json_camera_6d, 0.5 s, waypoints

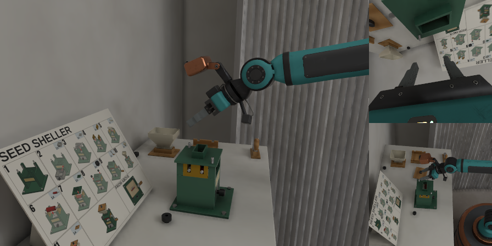R 34 -11 827, -73 53 44, -37 23 -90, 65. Camera 446, 1 -97 -25
{"arm": {"position": [0.034, -0.011, 0.827], "rotation": [0.575, 0.818, -0.024, -0.368, 0.233, -0.900], "gripper": 0.065}}

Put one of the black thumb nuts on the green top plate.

{"arm": {"position": [-0.116, 0.008, 0.995], "rotation": [0.490, 0.853, -0.179, -0.631, 0.205, -0.748], "gripper": 0.046}}
